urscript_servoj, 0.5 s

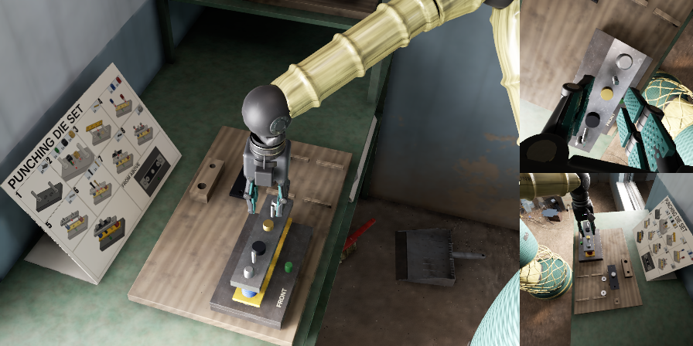R joints 151 28 43 111 -43 -70 -52, 634 -108 211, 1 -1 -100, -97 -23 -1, 42. Torso joints 494. Camera 354 596 1080, 27 -64 -72, -93 -37 -1
servoj([2.6357, 0.4960, 0.7493, 1.9328, -0.7588, -1.2243, -0.9120])
rq_move(159)
set_torso([0.494])

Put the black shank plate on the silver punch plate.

servoj([2.5914, 0.5697, 0.7157, 1.9104, -0.9710, -1.2442, -1.2253])
